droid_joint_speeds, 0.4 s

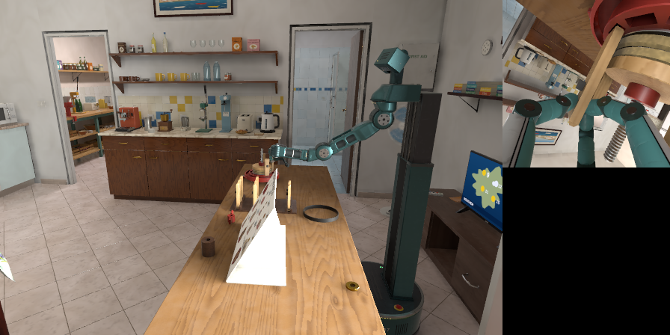R joints 0 51 45 -75 -104 -16, 670 -217 149, 46 -82 -35, 87 49 1, 4, tips 0 -19 152, 5 3 147, -5 3 148. Torso joints 631. Base. Camera 504 1735 635, 14 -95 -28, -99 -15 0

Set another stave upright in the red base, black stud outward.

[-0.02, -0.08, 0.24, -0.05, -0.04, -0.15, 0.80, 0.000, 0.000, 0.000, 0.000, 0.000, 0.000, 0.000, 0.000, 0.000, 0.000, 0.000, 0.000, 0.000]
